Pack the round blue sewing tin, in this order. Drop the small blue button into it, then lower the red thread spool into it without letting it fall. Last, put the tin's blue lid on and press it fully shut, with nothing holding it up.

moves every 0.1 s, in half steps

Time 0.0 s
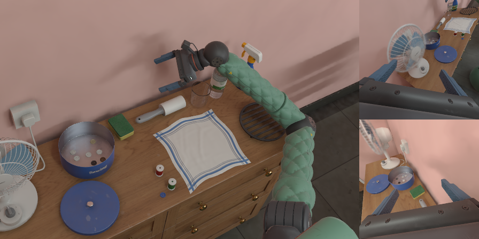C552 R512800524414551491481487597110e658848516 L401778376516557581577544454110e455826257

R503496497 L503498497
R501492496 L501494496
R501482498e497480503 L501484496e498486510
R501470498e497466503 L501470498e498472510
R503456497e499454504 L503456497e498462510
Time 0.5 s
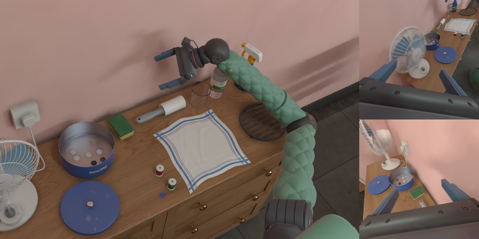C552 R512796524414551490481487597110e658845516 L401774376516557581577543454110e455823257

R503448497e496450505 L503448497e498456512
R501442496e493444506 L503444497e497450514
R501448496e496446505 L501448498e498452512
R501456496e499452504 L501456496e498460510
R503460499e499456502 L501460496e498464510
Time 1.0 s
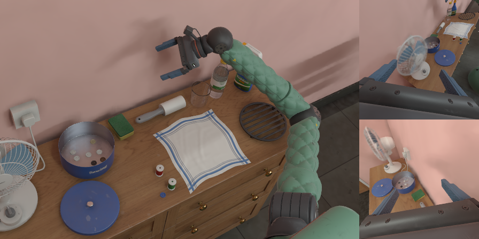C552 R512783524414551490481487597110e657833516 L401761376516557581577543454110e455811257

R503458499e497456501 L503460497e498462510
R501454496e497450503 L503454499e498456510
R501452496e497448503 L503452497e498456510
R503452497e499448504 L501452496e498458510
R503456497e497452503 L501456496e498460510
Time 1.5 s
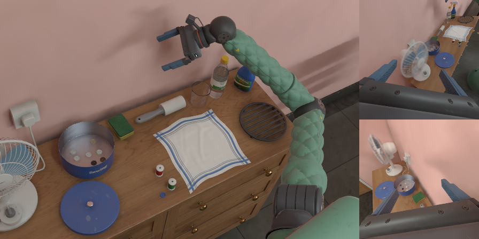C552 R512772524414551490481487597110e658822516 L401750376516557581577544454110e455800257

R501460496e497454503 L503460497e498462510
R501458498e497454503 L503460497e498462510
R501456496e497452503 L501458496e498460510
R503466497e500458500 L501466496e499466508
R503478497e502470501 L501480496e501478509
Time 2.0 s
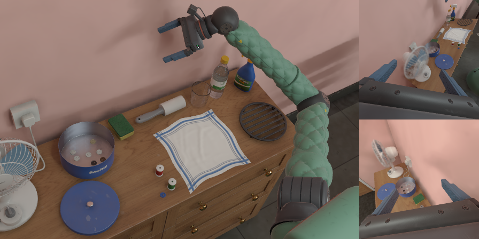C552 R512763524414551490481487597110e658812516 L401741376516557581577543454110e455789257

hold
hold
L503496499
hold
hold
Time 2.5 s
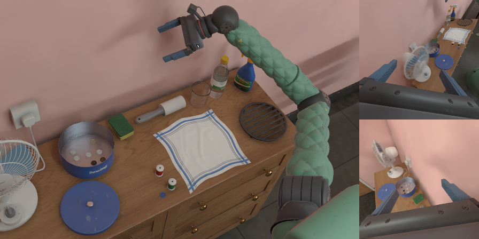C552 R512763525414551490481487597110e658811516 L401741376516557581577543454110e455789256

R506512479501496496460
R506530460502492494460
R509554440503488491460
R512570426505486487500
R515576418506484485460e519506490
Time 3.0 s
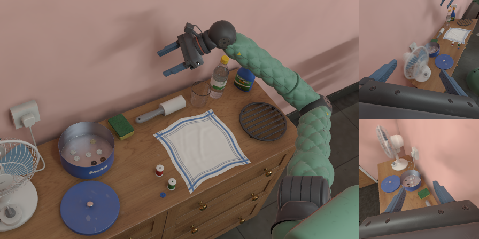C552 R513776511420558485471486595061e661815513 L401741376516557581577543454110e455789256

R514578416506484485473
R513578418506484485500
R513580418504482484500
R513580418504482484500
R515580418506482485500e510488502
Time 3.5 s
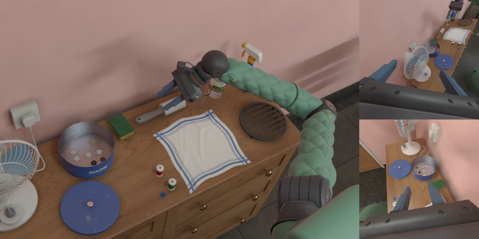C552 R516798490432569476456487589043e665818510 L401741376516557581577543454110e455788256

R515580418506484485500e509480505 L501496496
R516578416506484485500e501474509
R515576420506484485500e495472513
R515580420504482484500e489466517
R515582425504482484500
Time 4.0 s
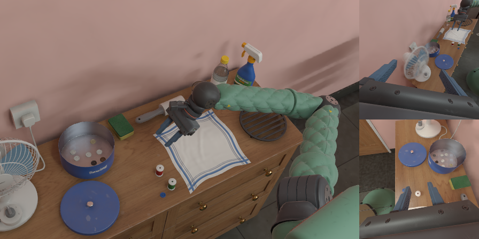C552 R520821468447579470441490580043e667814511 L401741376516557581577543454110e455788257

R514580426506484485500
R516584429506484485500
R515586431504484484500e459436536
R515590435504484484500e446420542
R513590443506484485500
